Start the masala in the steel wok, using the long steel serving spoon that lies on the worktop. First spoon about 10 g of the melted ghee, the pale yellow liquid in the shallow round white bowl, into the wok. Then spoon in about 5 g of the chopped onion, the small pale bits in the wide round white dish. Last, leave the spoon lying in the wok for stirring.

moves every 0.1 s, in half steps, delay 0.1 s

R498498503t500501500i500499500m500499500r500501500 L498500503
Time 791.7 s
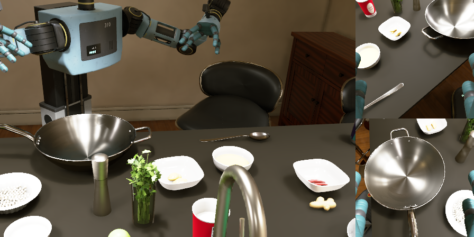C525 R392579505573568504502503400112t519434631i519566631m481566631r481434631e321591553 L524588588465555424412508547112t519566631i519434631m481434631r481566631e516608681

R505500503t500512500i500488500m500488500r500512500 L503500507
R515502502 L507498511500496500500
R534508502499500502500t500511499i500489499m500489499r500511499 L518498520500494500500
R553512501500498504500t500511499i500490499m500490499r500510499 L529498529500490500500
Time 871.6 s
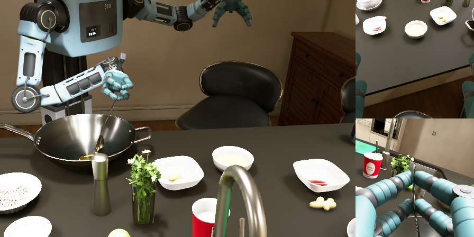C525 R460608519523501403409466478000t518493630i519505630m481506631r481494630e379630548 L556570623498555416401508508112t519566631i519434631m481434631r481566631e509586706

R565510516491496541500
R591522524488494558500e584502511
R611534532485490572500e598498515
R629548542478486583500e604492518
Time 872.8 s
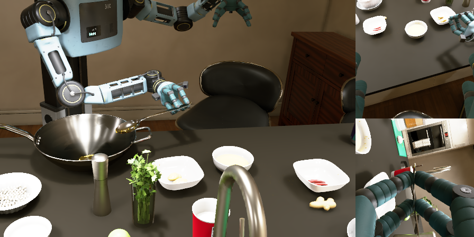C525 R514626540554504416488402487000t518493630i519505630m481506631r481494630e415626555 L556570623498555416401508508112t519566631i519434631m481434631r481566631e509586706

R598522566494440510500
R591524559499440506500
R585526553501440503500
R576530544503442502500
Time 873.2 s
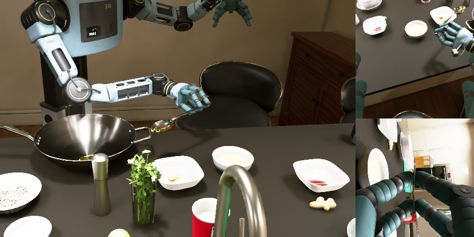C525 R531629551577506436498401489000t518493630i519505630m481506631r481493630e419623553 L556570623498555416401508508112t519566631i519434631m481434631r481566631e509586706

R570532535506442501500
R563534526511446502500
R557536518513448505500
R548534510516454508500
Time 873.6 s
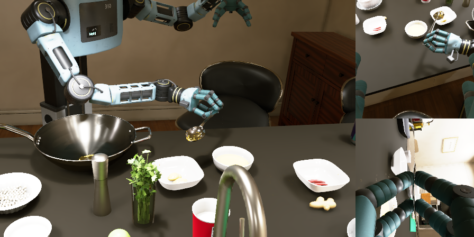C525 R544634557592508462502401486000t518493630i519505630m481506631r481493630e422620550 L556570623498555416401508508112t519566631i519434631m481434631r481566631e509586706

R539530505517460510500
R529524501518468513500
R523516497516474512500
R515510498513480510500
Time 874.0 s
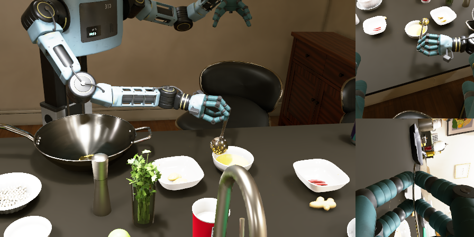C525 R550639558597514481510403479000t518493630i519505630m481506631r481493630e424617548 L556570623498555416401508508112t519566631i519434631m481434631r481566631e509586706

R509506496509486508500
R505504496506492506500
hold
hold
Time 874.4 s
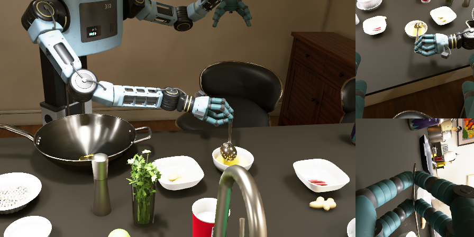C525 R553641558598520491517405474000t518493630i519505630m481506631r481493630e426614545 L556570623498555416401508508112t519566631i519434631m481434631r481566631e509586706

hold
hold
Re507490492
Re513476482
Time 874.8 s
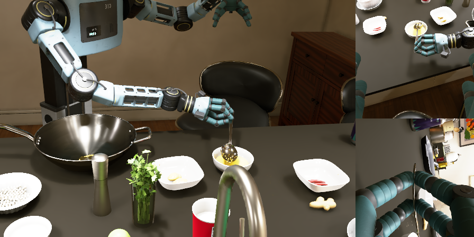C525 R553641558597521492518405473000t518493630i519505630m481506631r481493630e426614545 L556570623498555416401508508112t519566631i519434631m481434631r481566631e509586706

R497496501e521462473
Re525452471
R496498500e529446471
Re532442475
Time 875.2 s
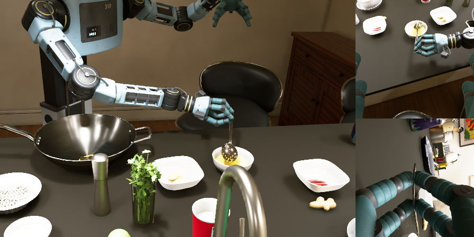C525 R553641558598520492518405473000t518493630i519505630m481506631r481493630e429608540 L556570623498555416401508508112t519566631i519434631m481434631r481566631e509586706

Re527448481
hold
hold
R497498498
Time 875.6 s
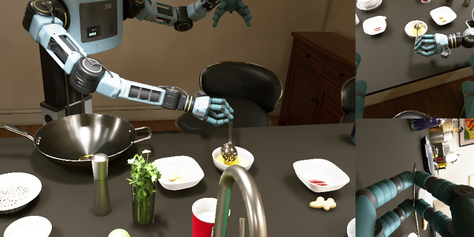C525 R553641558598520492517405473000t518493630i519505630m481506631r481493630e432602537 L556570623498555416401508508112t519566631i519434631m481434631r481566631e509586706

hold
hold
hold
R497498501500498504500
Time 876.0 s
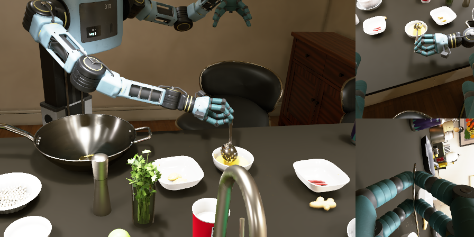C525 R553641558597521492518405473000t518493630i519505630m481506631r481493630e432601537 L556570623498555416401508508112t519566631i519434631m481434631r481566631e509586706

R497500501502496508500
R497500498504496516500
R498502496505494522500
R500504496507494527500
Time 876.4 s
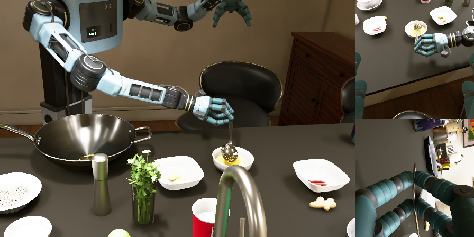C525 R553642558596526494523407472000t518493630i519505630m481506631r481493630e433598536 L556570623498555416401508508112t519566631i519434631m481434631r481566631e509586706

R500508496508492530500
R499512497507494527500
R499514497507496520500
R498516499
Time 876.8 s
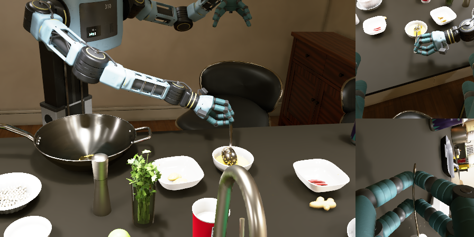C525 R554644557592540499538413469000t518493630i519505630m481506631r481493630e436591535 L556570623498555416401508508112t519566631i519434631m481434631r481566631e509586706

R497516498501498505500
R497514498499500502500
R497510498498500499500
R496506500499502495500e499512509
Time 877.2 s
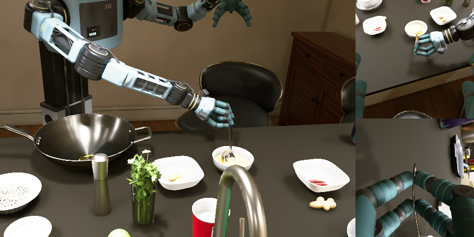C525 R554647557590543500541415468000t518493630i519505630m481506631r481493630e437591536 L556570623498555416401508508112t519566631i519434631m481434631r481566631e509586706

R496504500498502492500e498518508
R495504501497502489500
R495504501497502486500
R493504500493502480500
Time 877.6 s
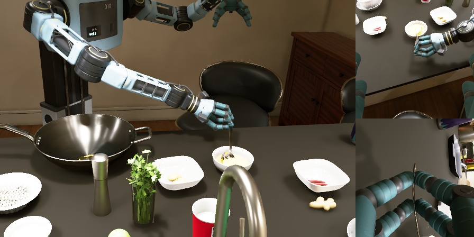C525 R554647557592540499537413469000t518493630i519505630m481506631r481494630e436595536 L556570623498555416401508508112t519566631i519434631m481434631r481566631e509586706

R492506502492502474500
R491508499492502470500
R492510498491502469500
R495512497491502469500
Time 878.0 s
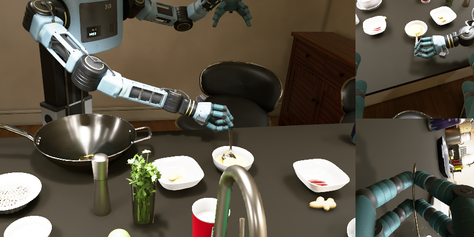C525 R553648557596527497525407472000t518493630i519505630m481506631r481493630e431605540 L556570623498555416401508508112t519566631i519434631m481434631r481566631e509586706

R498514496489502472500
R501514498488502477500
R502512501486500480500
R500512504485498486500
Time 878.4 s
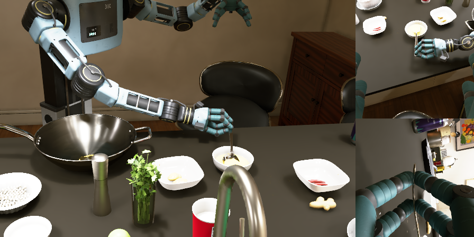C525 R554650557599514494512404476000t518493630i519505630m481506631r481494630e431610546 L556570623498555416401508508112t519566631i519434631m481434631r481566631e509586706

R498512508483498490500
R495510509481498493500
R493508512481500496500
R492502514482500499500
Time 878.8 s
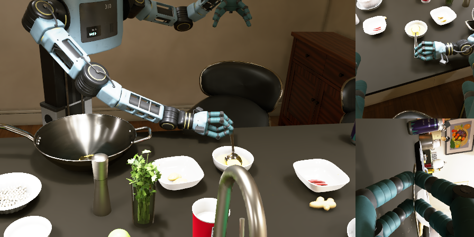C525 R554653558600507494506401486000t518493630i519505630m481506631r481493630e433611551 L556570623498555416401508508112t519566631i519434631m481434631r481566631e509586706

R492496516483500501500
R494488517486500501500
R496484519488500500500
R496480519491500499500
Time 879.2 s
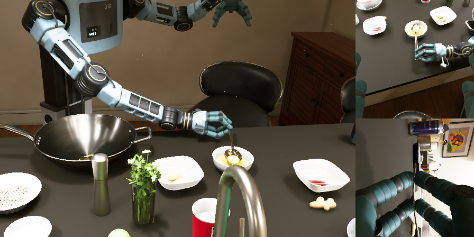C525 R554653560600507494506400495000t518493630i519505630m481506630r481493630e432612551 L556570623498555416401508508112t519566631i519434631m481434631r481566631e509586706

R496478519493500500500
R496480514
R496486511496500500500
R497490505
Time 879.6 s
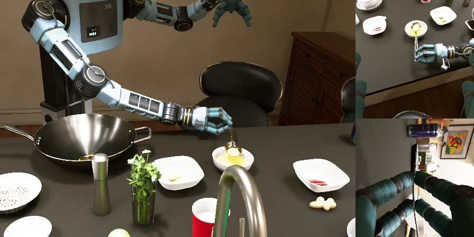C525 R554650563600507493506400498000t518493630i519505630m481506630r481493630e432612550 L556570623498555416401508508112t519566631i519434631m481434631r481566631e509586706

hold
hold
hold
hold
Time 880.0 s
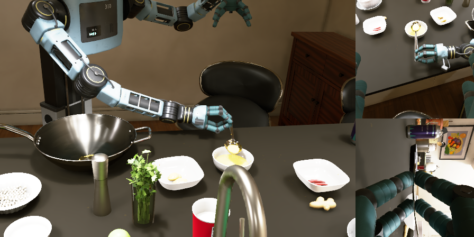C525 R554649564600506493506400499000t518493630i519505630m481506630r481493630e431612550 L556570623498555416401508508112t519566631i519434631m481434631r481566631e509586706

hold
R496496500
hold
hold
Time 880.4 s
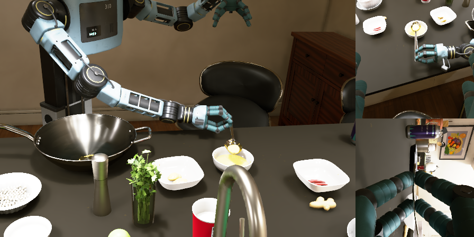C525 R554649564600506493506400499000t518493630i519505630m481506630r481493630e431612550 L556570623498555416401508508112t519566631i519434631m481434631r481566631e509586706

R496496500
hold
hold
hold
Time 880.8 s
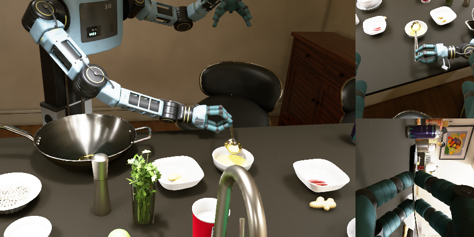C525 R554649564600506493506400499000t518493630i519505630m481506630r481493630e431612550 L556570623498555416401508508112t519566631i519434631m481434631r481566631e509586706

hold
hold
hold
hold
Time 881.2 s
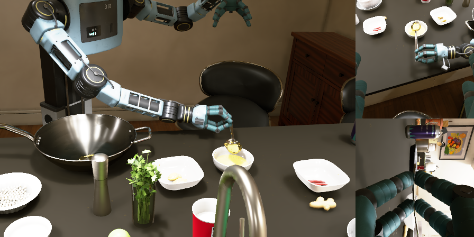C525 R554649564600506493506400499000t518493630i519505630m481506630r481493630e431612550 L556570623498555416401508508112t519566631i519434631m481434631r481566631e509586706

hold
hold
hold
hold
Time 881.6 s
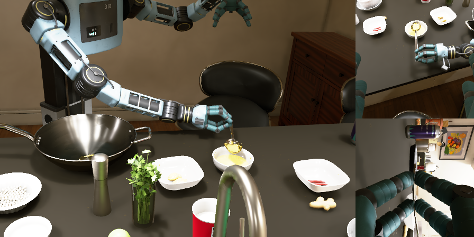C525 R554649564600506493506400499000t518493630i519505630m481506630r481493630e431612550 L556570623498555416401508508112t519566631i519434631m481434631r481566631e509586706

hold
hold
hold
hold
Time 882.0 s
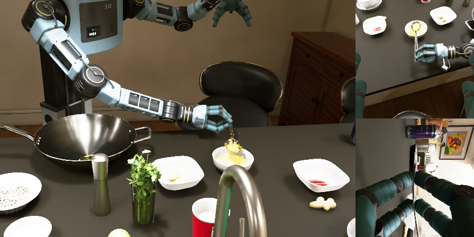C525 R554649564600506493506400499000t518493630i519505630m481506630r481493630e431612550 L556570623498555416401508508112t519566631i519434631m481434631r481566631e509586706

hold
Rt501517491i499472481m499473482r499529480
hold
hold
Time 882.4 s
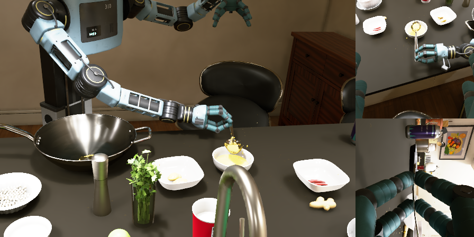C525 R554649564600506493506400499000t519493630i519505630m481506630r481493630e431612550 L556570623498555416401508508112t519566631i519434631m481434631r481566631e509586706

hold
R494494499
R491488499498504499500
R487480499498506499500
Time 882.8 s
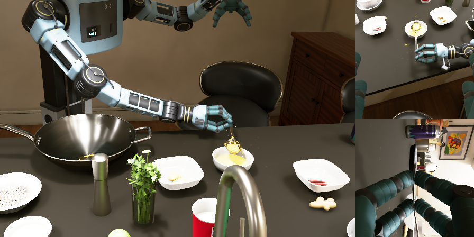C525 R553649564600506493506400499000t519493630i519505630m481506630r481493630e431613550 L556570623498555416401508508112t519566631i519434631m481434631r481566631e509586706

R484470500498510499500
R479462499497516498500
R473458498497520498500
R468452495497528498500
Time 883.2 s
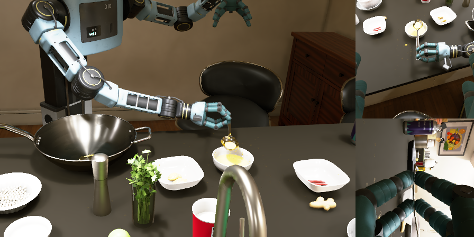C525 R551644563599506487506400499000t519493630i519505630m481506630r481493630e428614548 L556570623498555416401508508112t519566631i519434631m481434631r481566631e509586706

R461450491497534498500
R457450486498540499500
R453452481498542499500
R447458475498546499500
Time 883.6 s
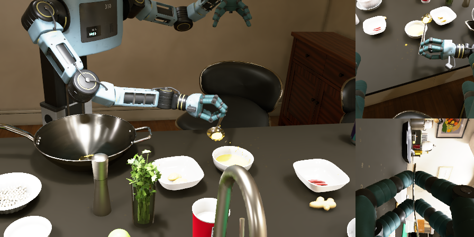C525 R546637562595505469505400499000t519493630i519505630m481506630r481493630e425617548 L556570623498555416401508508112t519566631i519434631m481434631r481566631e509586706

R441464467498550499500e493514519
R435470461498552499500e495512520
R432476454499554497500e495512520
R428480450499552497500e493512519
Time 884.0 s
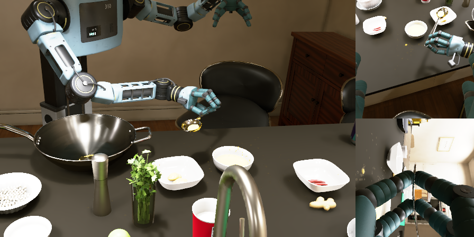C525 R536632556584505445505400498000t519493630i519505630m481506630r481493630e423620551 L556570623498555416401508508112t519566631i519434631m481434631r481566631e509586706

R423486446499552497500e491514515
R417490443499550497500
R413494439500550496500
R411496439503548495500
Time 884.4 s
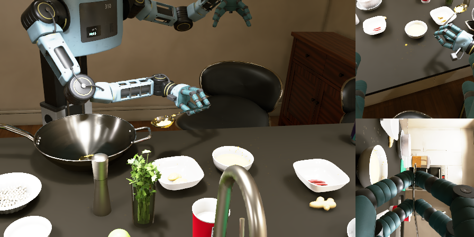C525 R526630549568505427504400497000t519493630i519505630m481506630r481493630e421622552 L556570623498555416401508508112t519566631i519434631m481434631r481566631e509586706

R411498439505544491500
R409498441507542488500
R410496444508538484500
R414494446511534478500e468510488
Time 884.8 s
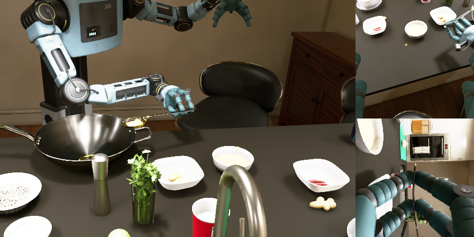C525 R510629538547505412498400493000t519493630i519505630m481506630r481493630e415625551 L556570623498555416401508508112t519566631i519434631m481434631r481566631e509586706

R418492451512530472500e465510484
R422488455514526464500e464508483
R424480459515522455500e459512487
R426466465516518447500e450518498
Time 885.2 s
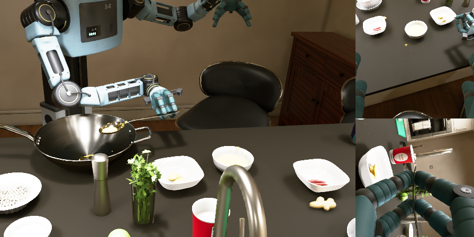C525 R496628530533506406481403487000t519493630i519505630m481506630r481493630e408627549 L556570623498555416401508508112t519566631i519434631m481434631r481566631e509586706

R422452467516516438500e442518503
R415440470517512429500e431522510
R408432470517512421500e424520510
R401430471516510419500
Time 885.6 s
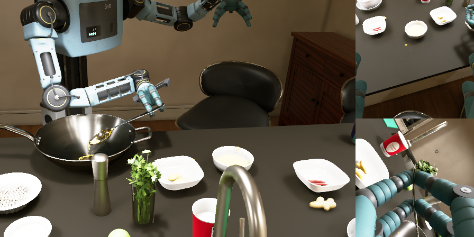C525 R484621526528506404449417480000t519493630i519505630m481506630r481493630e397630549 L556570623498555416401508508112t519566631i519434631m481434631r481566631e509586706

R396432470513508419500
R399442474512506426500
R405452476511506434500
R420466482509506447500t499517491i500472480r500530479
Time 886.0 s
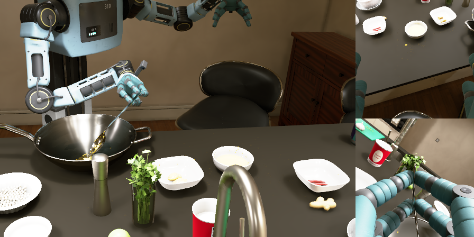C525 R468611521526502403418447477000t519493630i519505630m481506630r481493630e383631548 L556570623498555416401508508112t519566631i519434631m481434631r481566631e509586706

R434476486507504457500e445496502
R454486491503504472500e460500513
R472492492501502482500e473504519
R486496496
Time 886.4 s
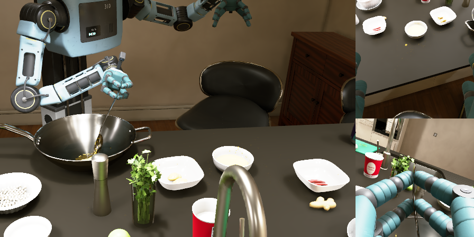C525 R459607520524500403409467477000t518493630i519505630m481506630r481494630e377630548 L556570623498555416401508508112t519566631i519434631m481434631r481566631e509586706

R492498498
hold
hold
hold
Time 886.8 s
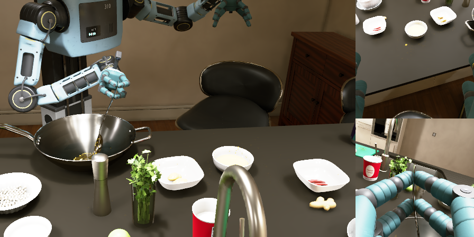C525 R457607519524499403407470477000t518493630i519505630m481506631r481494630e375631550 L556570623498555416401508508112t519566631i519434631m481434631r481566631e509586706

hold
R497500501
hold
hold
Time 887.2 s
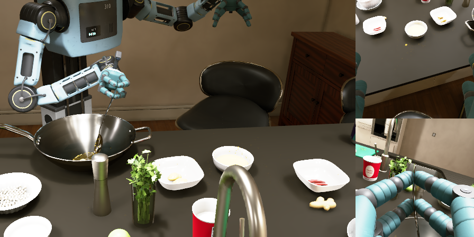C525 R457607519524499403407470477000t518493630i519505630m481506631r481494630e375631550 L556570623498555416401508508112t519566631i519434631m481434631r481566631e509586706

hold
hold
hold
hold
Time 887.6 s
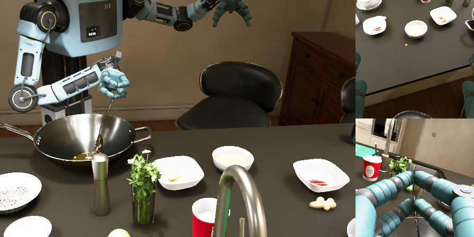C525 R457607519524499403407470477000t518493630i519505630m481506631r481494630e375631550 L556570623498555416401508508112t519566631i519434631m481434631r481566631e509586706

R496500500502500501500
hold
hold
hold
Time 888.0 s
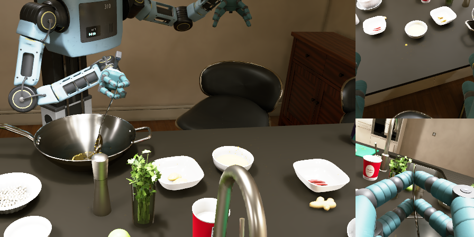C525 R457607519524500403407470477000t518493630i519505630m481506631r481494630e375631550 L556570623498555416401508508112t519566631i519434631m481434631r481566631e509586706

R498500499
hold
hold
hold
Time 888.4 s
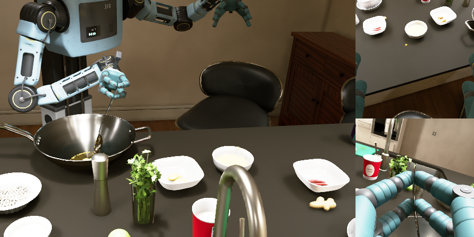C525 R457607519524500403407470477000t518493630i519505630m481506631r481494630e375631550 L556570623498555416401508508112t519566631i519434631m481434631r481566631e509586706

hold
hold
hold
hold
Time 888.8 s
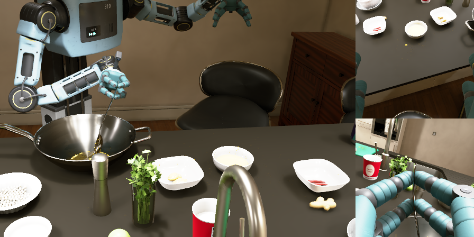C525 R457607519524500403407470477000t518493630i519505630m481506631r481494630e375631550 L556570623498555416401508508112t519566631i519434631m481434631r481566631e509586706

hold
hold
hold
hold
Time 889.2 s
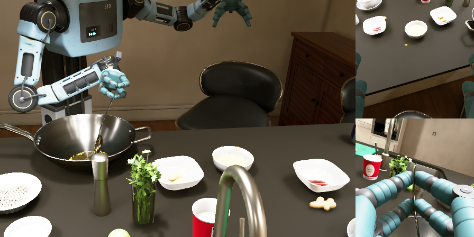C525 R457607519524500403407470477000t518493630i519505630m481506631r481494630e375631550 L556570623498555416401508508112t519566631i519434631m481434631r481566631e509586706

hold
R496494500 L496494500
R496482500e502484501 L496482500e501484498
R497464501e502466501 L496462500e502466497
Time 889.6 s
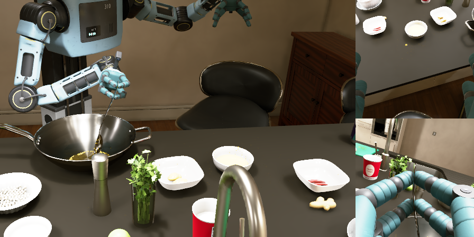C525 R457607519524500403407470477000t518493630i519505630m481506631r481494630e375630550 L556570623498555416401508508112t519566631i519434631m481434631r481566631e509586706

R497444501e504450500 L496444500e502448497
R497434501e504444500 L496434500e503440495
R496432500e504444500 L496432500e505438496
R497440498e503444499 L498438499e502442497
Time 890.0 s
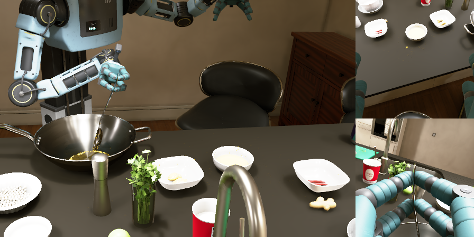C525 R457598519524500403407470477000t518493630i519505630m481506631r481494630e375622550 L556561623498555416401508508112t519566631i519434631m481434631r481566631e509577705

R497444498e502444501 L498442499e502444497
R498452499e498444499 L497452501e497448501
R497466501e497454501 L496466500e496460502
hold
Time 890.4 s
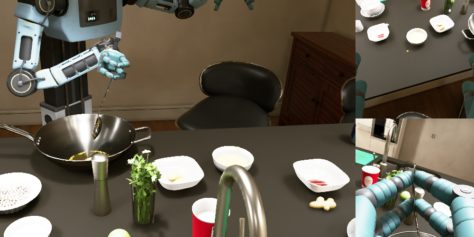C525 R457590519524500403407470477000t518493630i519505630m481506631r481494630e375613551 L556553623498555416401508508112t519566631i519434631m481434631r481566631e509569705

R496494500
hold
hold
hold
